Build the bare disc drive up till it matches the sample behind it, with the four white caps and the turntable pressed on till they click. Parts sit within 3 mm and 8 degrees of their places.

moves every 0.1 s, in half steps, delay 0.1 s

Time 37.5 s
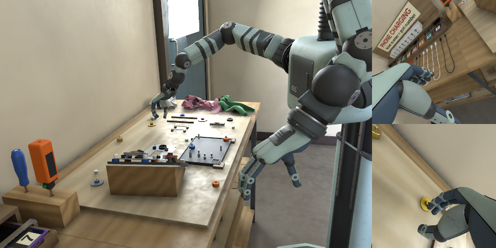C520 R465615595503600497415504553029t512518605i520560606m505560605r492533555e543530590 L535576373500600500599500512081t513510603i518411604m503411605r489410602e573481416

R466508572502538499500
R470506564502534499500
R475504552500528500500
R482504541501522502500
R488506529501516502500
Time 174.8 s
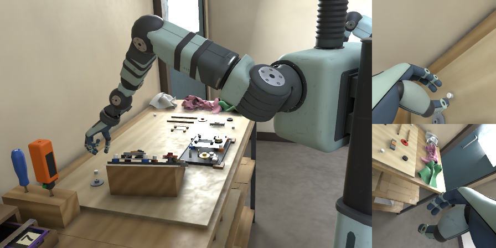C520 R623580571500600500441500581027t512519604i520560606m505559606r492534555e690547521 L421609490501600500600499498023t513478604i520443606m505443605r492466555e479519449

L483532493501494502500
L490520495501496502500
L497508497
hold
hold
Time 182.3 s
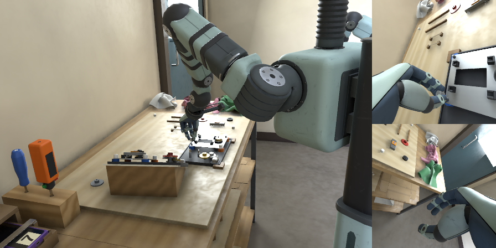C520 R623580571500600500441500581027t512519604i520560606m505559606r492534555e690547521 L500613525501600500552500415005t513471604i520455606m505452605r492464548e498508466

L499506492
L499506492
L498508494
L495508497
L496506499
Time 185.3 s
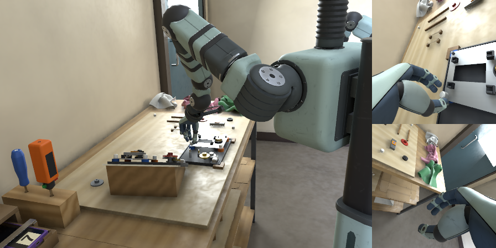C520 R623580571500600500441500581027t512519604i520560606m505559606r492534555e690547521 L499614524500600500552500415021t512478604i520444605m505444605r492466555e497508465

L497496499498500501500
L499498498
hold
Lt500498500i500501500m500502500
Lt500495500i500504500m500506500
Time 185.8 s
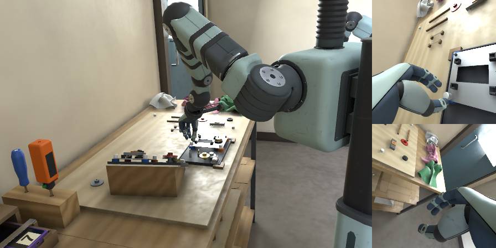C520 R623580571500600500441500581027t512519604i520560606m505559606r492534555e690547521 L499613524500600499552500415021t512478604i520444605m505444605r492466555e498508465

hold
Lt500495500i500504500m500506500
Lt500496500i500504500m500506500
Lt500496500i500504500m500506500
Lt500496500i500505500m500506499
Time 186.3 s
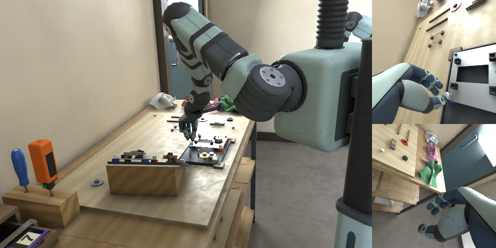C520 R623580571500600500441500581027t512519604i520560606m505559606r492534555e690547521 L499613524500600500552500415008t513471604i520449605m506453606r492466555e498508465

Lt500496500i500505500m500505499
Lt500495500i500505500m500503500
Lt500495500i500505500
L499500498t500498500i500501500m500501500
L499504498502500499500t500494498i499503499m499503498r500500499
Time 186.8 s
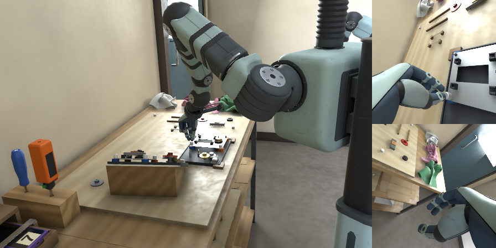C520 R623580571500600500441500581027t512519604i520560606m505559606r492534555e690547521 L499613524500600500552500415000t513466605i520456606m506458606r492466555e498508465

L499510498t501489496i499505498m499506497r500500497
L499512496t501488495i499506498m499506497
L499510498t500496499i500502499m500502499
L499512498t500495498i499502499m500502499r500500498
L499514496t501491497i498504499m500504498r500500498
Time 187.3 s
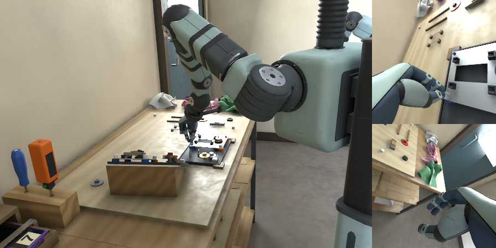C520 R623580571500600500441500581027t512519604i520560606m505559606r492534555e690547521 L499614524500600501552501415000t513464604i520457605m505459605r492466553e497509466

L499518496t501489496i498505498m500505497r500500498
L499522496r500500498
Lr500500498
Lr500499498
Lt501490496r500499498
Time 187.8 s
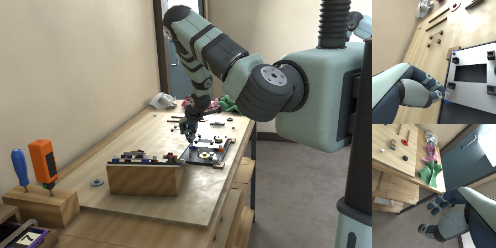C520 R623580571500600500441500581027t512519604i520560606m505559606r492534555e689547521 L499615524500600501552501415000t513463604i519458605m506459605r492466549e497510466

hold
L499520496
L497504497t501496498i500500499m499500499r500500501
L494484494498502501500t500507500i501492500m500492500r500501505
L471464480500510500500t499514501i501487501m500486501r500502506
L447452460502520499500t499515501i501488501m500486501r500501506
L430454445500528500500
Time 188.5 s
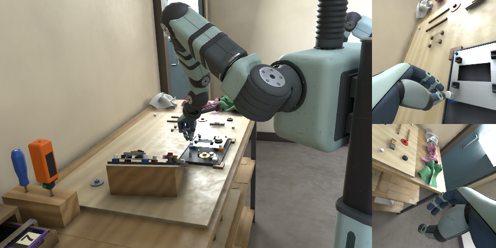C520 R623580572500600500441500581027t512519604i520560606m505559606r492534555e690547521 L494610522500600500548500412010t513471604i520448605m506450605r492467553e492505457

L419462442500532500500t500505500i500497500
L415466443499534498500
L415466443499534498500
L417466443498534501500e471508409
L417468443498534501500
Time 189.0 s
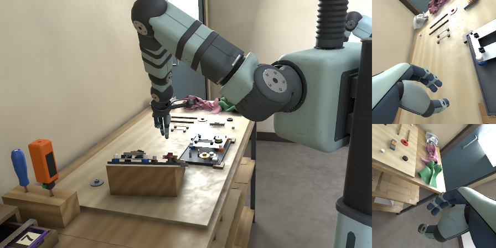C520 R623580571500600500441500581027t512519604i520560606m505559606r492534555e690547521 L472600506501600499520499402023t513478604i520443606m506443605r492466555e481504429

L414474441498534501500
L412480440498534501500
L412484440498534501500
L412484440498534501500
L414484439498534501500
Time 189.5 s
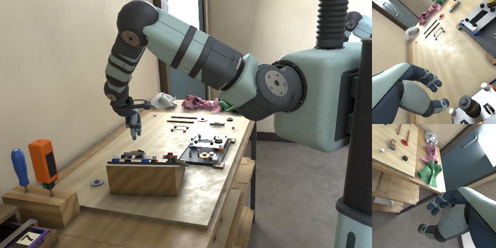C520 R623580571500600500441500581027t512519604i520560606m505559606r492534555e690547521 L449594490499600497488497401023t513479604i520443606m506443605r492466555e477508418

L414490439498534501500
L417508443498534501500
L424534446498530501500
L440562456498524501500
L458582467500516500500
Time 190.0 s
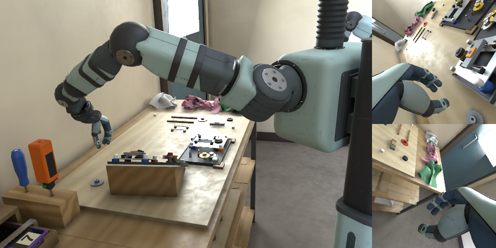C520 R623580571500600500441500581027t512519604i520560606m505559606r492534555e690547521 L427597475498600496459495409023t513479604i520443606m506443605r492466555e470523421

L474578479501510502500
L485564486501506502500
L494544494
L499532498
L502516499
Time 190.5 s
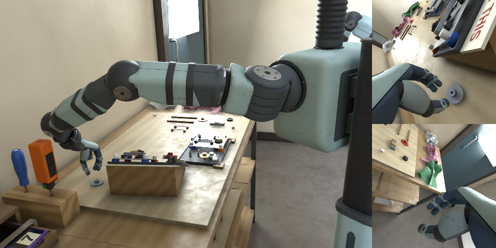C520 R622580571500600500441500581027t512519604i520560606m505559606r492534555e690547521 L421615471498600496452495412023t513479604i520443606m506443605r492466555e467538424

hold
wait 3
L502498499
hold
L504496501
hold
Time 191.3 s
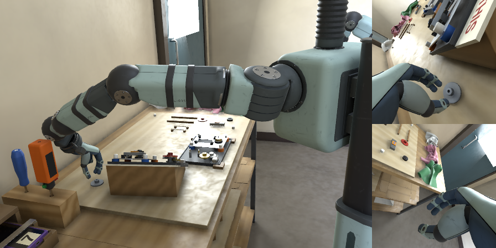C520 R622580571500600500441500581027t512519604i520560606m505559606r492534555e690547521 L421616472497600496452495412023t513479604i520443606m506443605r492466555e467538424

hold
L501500497
L501502497
L507508496
L513516494
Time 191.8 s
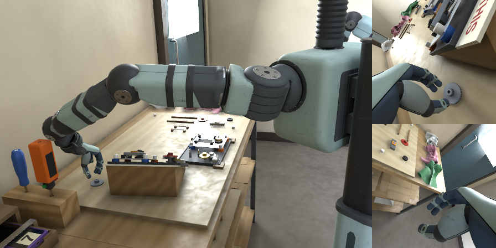C520 R622580571500600500441500581027t512519604i520560606m505559606r492534555e690547521 L422617472497600496452495412023t513479604i520443606m506443605r492466555e467538424

L511522494
L505522496
L502518499
L502514499
L502506499498500501500
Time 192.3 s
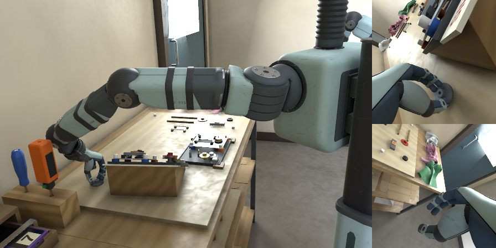C520 R623580571500600500441500581027t512519604i520560606m505559606r492534555e690547521 L423622471497600496452495412022t513479604i520445605m506444605r492466555e467541424

L499506498497500499500i499498500
Lm500499500
Li500497500m500498500
Lt500498500i500500501m500501501
L499502496t500495500i500503501m500503501
L499500496
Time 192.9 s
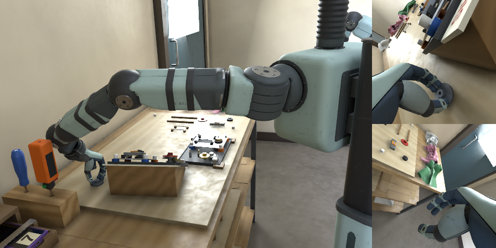C520 R623580571500600500441500581027t512519604i520560606m505559606r492534555e690547521 L423622471498600496452495412020t513477604i520445605m506445605r492466555e467542425

Lt500495500i500505500m500505500
Lt500496500i500507500m500506500
Lt500496500
L501502496t500501500i500507500m500505500
Lt500501500i500502499m500506500
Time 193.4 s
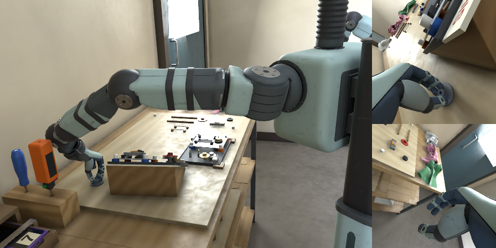C520 R623580571500600500441500581027t512519604i520560606m505559606r492534555e690547521 L423621471498600495452495412009t513473605i520451606m506452606r492466555e467541425

Lm500506500
Lt500496499i500504499m500501499
Lt501490498i499506499m500500499r500500499
Lt501488496i499507498m499500498r500500497
Lt501489497m499502499
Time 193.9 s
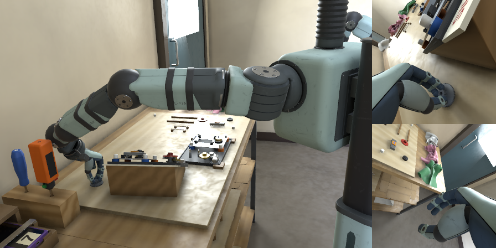C520 R623580571500600500441500581027t512519604i520560606m505559606r492534555e690547521 L423622471498600495452495412007t512473605i520453606m505455605r492466554e467541425

L501496496i498507498m500503499
L501488497r500500498
L501478497i498508497r500500498
L504470499t502493498i498508497m500501499r500500498
L502470499t502494499r500500498
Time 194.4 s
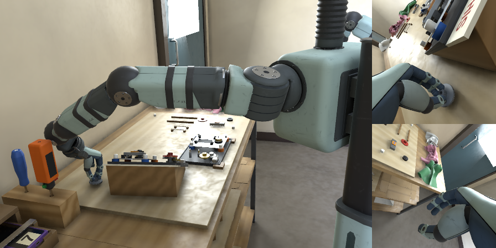C520 R622580571500600500441500581027t512519604i520560606m505559606r492534555e690547521 L423618471498600495452495412005t511471604i521453606m506456605r492466551e467538424

L502474499r500499498
Lt503493498i499507498m499500500r500499499
L502494499m500500501
hold
hold
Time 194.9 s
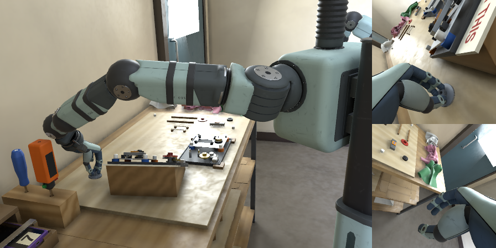C520 R622580571500600500441500581027t512519604i520560606m505559606r492534555e690547521 L423615471498600495452495412005t512471604i521452607m505455605r492465549e468536424

L503480501
L503460510
L511446534
L516440558499500498500
L523438572501500497500
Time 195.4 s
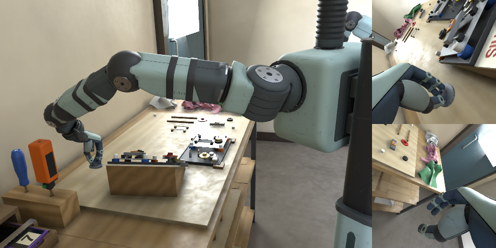C520 R623580571500600500441500581027t512519604i520560606m505559606r492534555e690547521 L424604478498600495452495412005t512472604i521452607m505455605r492465549e469530426

L530442574501500497500t503493498i497508497m500501499r500499500
L541456577501500496500
L554476577
L565492574501500497500
L576500566503502495500
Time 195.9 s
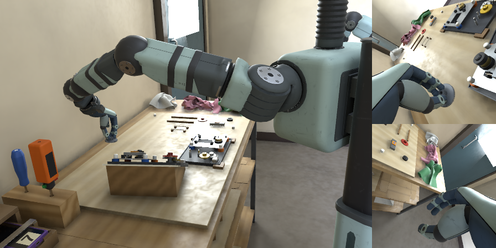C520 R623580571500600500441500581027t512519604i520560606m505559606r492534555e690547521 L437595499501600496452497412005t513472604i520453606m505456605r492465549e472523435

L583510551e511482513
L590520539501500496500
L595522527
L596522518503500497500
L597520509503500495500
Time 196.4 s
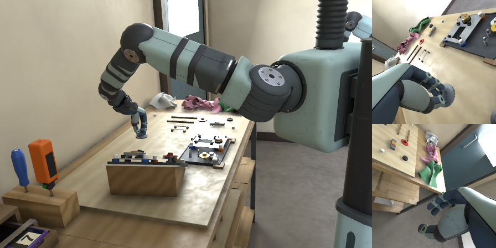C520 R623580571500600500441500581027t512519604i520560606m505559606r492534555e690548521 L461600510505600497452499412005t513472604i520453606m505456605r492465549e476517437

L599518502m500499500
L601518495501500497500t502492498
L601518489501500497500
L598516484501500496500t502491498i498509497r500500499e503492495
L595514480t503490497m500501500e501494497
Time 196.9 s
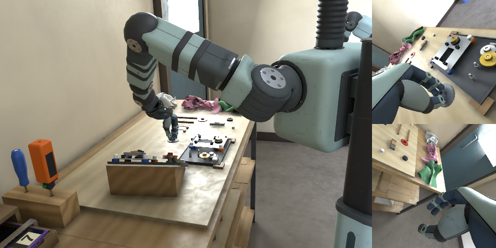C520 R623580571500600500441500581027t512519604i520560606m505559606r492534555e690548521 L488606509508600497452501412006t512472604i520452606m505455605r492465549e478512437

L583514478r500499498
L567512481501500497500
L546516485
L525520492
L509514495
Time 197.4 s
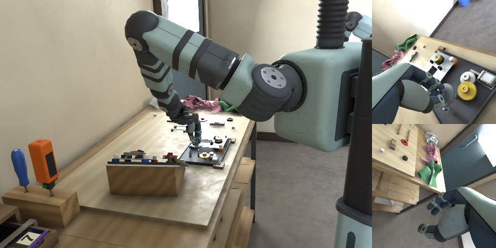C520 R623580571500600500441500581027t512519604i520560606m505559606r492534555e690547521 L504611505509600498452502412005t513471604i520452607m505455605r492464547e478512438

hold
hold
hold
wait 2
L497500499
hold
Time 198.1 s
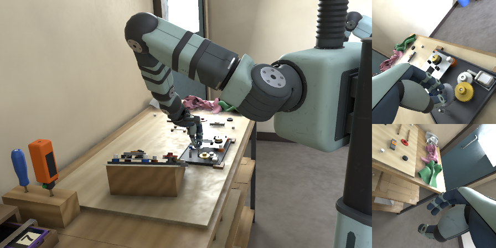C520 R623580571500600500441500581027t512519604i520560606m505559606r492534555e690547521 L504611505509600498452502412005t513471604i520452607m505455605r492464547e478512439

hold
hold
L501506496
L503510495
L502512499
L501508502
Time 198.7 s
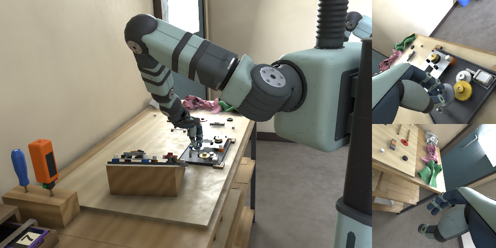C520 R623580571500600500441500581027t512519604i520560606m505559606r492534555e690547521 L504613505509600498452502412005t513471604i520452607m505455605r492464547e477514439

L501506502
L501506497
L501506496
L499504496
L499502498
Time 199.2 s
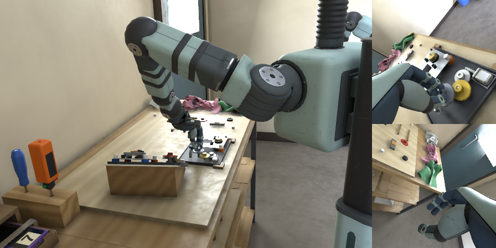C520 R623580571500600500441500581027t512519604i520560606m505559606r492534555e690547521 L504615505509600498452502413005t513471604i521452607m505455605r492464547e477515440

hold
hold
L499504498
L499508498
hold
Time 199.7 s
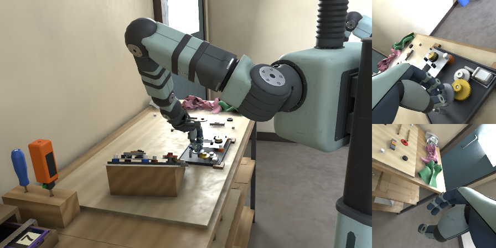C520 R623580571500600500441500581027t512519604i520560606m505559606r492534555e690547521 L504616505509600498452502413005t513471604i521452607m505455605r492464547e477516441

hold
hold
Rt500501500i500499500m500499500 Lt501496499i499505498m500499500
Rt501505499i500497499m500497499 Lt499500500i500501500m500501500
Rt500501500i500498500m500498500 Lt500501500i500499500m500499500
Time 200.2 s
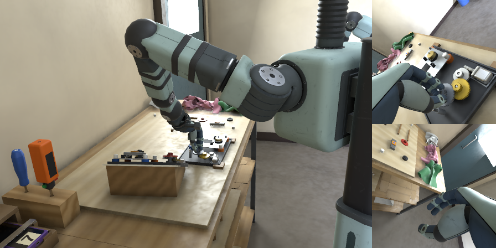C520 R623580571500600500441500581025t512520604i520559605m505558605r492534555e690547521 L504616505509600498452502413006t513472604i521451607m505455605r492464547e477516441

Rt500502500m500498500
Rt500505499i500497499m500497499r500500499 Lt500501500i499499500m500498500
Rt500500501i500499500m500500499r500500501 Lt500501500i499499500m500498500
Rt500499500m500501500 Lt500505500i499495499m500494500
Rr500500501 Lt500507500i499492499m500491500r500501504
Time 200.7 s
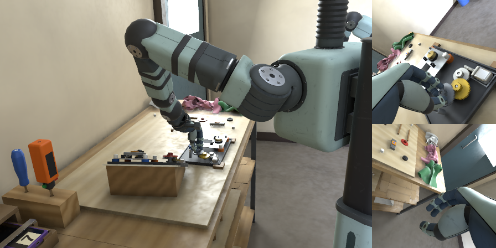C520 R623580571500600500441500581021t512523604i520556605m505556605r492534556e690547521 L504616505509600498452502413011t512474605i520449607m505452605r492464547e477516441

Rt500499500i500501500 Lt500505500i500494499r500502505
Lt500502500i500497499r500502506
Lt500499500i500500499r500501505
Lt500498500i500501500
R489500497 L501490496
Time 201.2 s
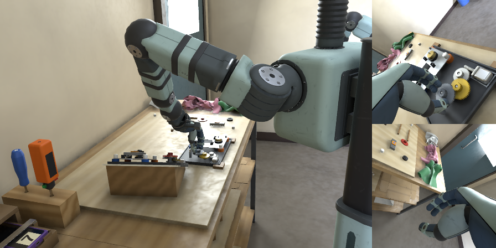C520 R623580571500600500441500581023t512522604i520557605m505557605r492534556e690547521 L504616505509600498452502413021t512478605i520444605m505445605r492466554e477516441

R470506497 L499472496500498500500
R446512496500498500500 L490454488500492500500
R422518498500496500500 L479438473500484500500
R403524497 L468432458499478503500
R396530495500496500500 L458434448499472503500
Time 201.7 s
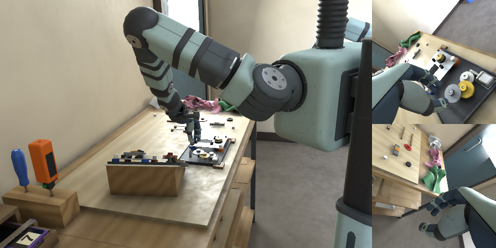C520 R606584571500600500440500580023t512522604i520557605m505557605r492534556e681542531 L500603500508600499462502408020t512477604i520444606m505445605r492466555e479507429

R394534498 L452446442501468502500
R396538497501496502500 L452460440501466504500e511486404
R398544497 L452470440499464504500
R401548498500498500500 L452474440497464503500
R410548499500496500500e411510543 L455476445497468503500e532476448
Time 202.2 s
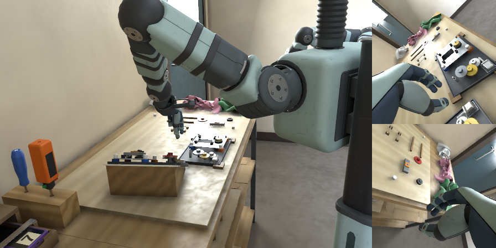C520 R578596571500600500437501578023t512522604i520557605m505557605r492534556e658538548 L486593485506600501493502400020t512477604i520444606m505445605r492466555e483502404

R424544499 L464482453498474501500e556436505
R437540499 L468482460499476503500e574410556
R435544502501498502500 L465476457499474503500e578418568
R425552501501496502500 L459474450499468503500e569440560
R422554498 L452474442499466503500e559458548
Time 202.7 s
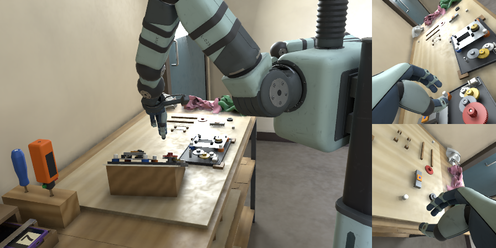C520 R558609572500600499435501576023t512522604i520557605m505557605r492534556e638543554 L476587472504600501519501402020t512477604i520444606m505445605r492466555e501484413

R430546497 L449474439499466503500e550470539
R447534498502498499500 L452476440497466503500e538480532
R466524498 L454478441497464503500e527486533
R482516497501498502500 L458480448499468503500e520492536
L468484458499474503500e512496536
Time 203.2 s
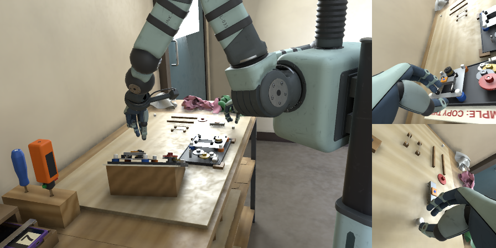C520 R545618571501600500434500575023t512522604i520557605m505557605r492534556e625547555 L463581457501600501549500413020t512477604i520444606m505445605r492466555e511478421

R500500500 L477488467498482501500e505500530
L482492476498488501500e501502523
L489496485498492501500e500502515
Le501500508
hold
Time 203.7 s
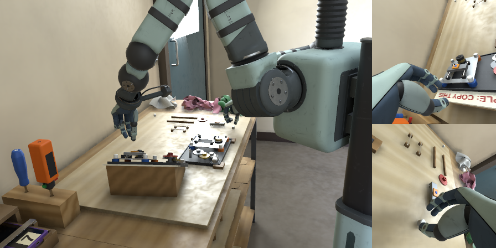C520 R544618571500600500434500575023t512522604i520557605m505557605r492534556e625547555 L458579451500600499558499419020t512477604i520444606m505445605r492466555e513478426

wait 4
L504498499
hold
hold
hold
R509502501
